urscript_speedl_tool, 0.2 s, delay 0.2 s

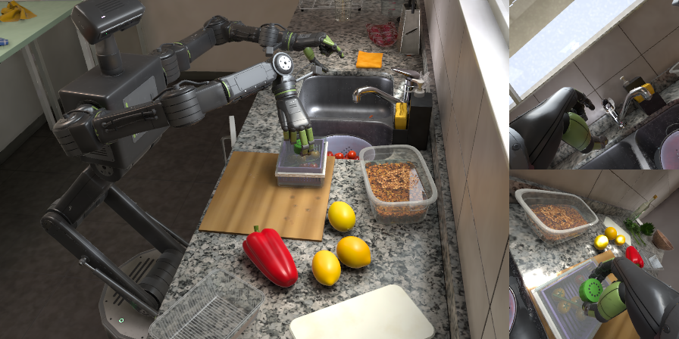R 64 767 1182, 2 100 0, 30 0 -95, 41, tips 15 18 124, 24 74 126, 6 73 125, -11 42 56, -22 41 51. L 190 682 1526, 66 71 -24, -67 70 24, 36, tips 15 -11 124, 15 -82 125, 6 -43 74, -10 -40 66, -22 -39 59. Base. Camera 859, -5 58 82, 100 8 0

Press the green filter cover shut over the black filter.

speedl(in_tool([-0.001, 0.002, -0.038, 0.00, 0.00, 0.00]), a=5) # right
rq_move(114) # right
set_thumb([0.000, 0.000, 0.000]) # right
set_index([0.000, 0.000, 0.000]) # right
set_middle([0.000, 0.001, 0.000]) # right
set_ring([0.000, -0.006, 0.021]) # right
set_little([0.005, -0.006, 0.021]) # right
speedl(in_tool([0.000, 0.001, -0.002, 0.00, 0.00, 0.00]), a=5) # left
rq_move(158) # left
set_thumb([0.000, 0.000, 0.000]) # left
set_index([0.000, 0.000, 0.000]) # left
set_middle([0.000, 0.000, 0.000]) # left
set_ring([0.000, 0.000, 0.000]) # left
set_little([0.000, 0.000, 0.000]) # left
set_base([0.000, 0.000, 0.00])
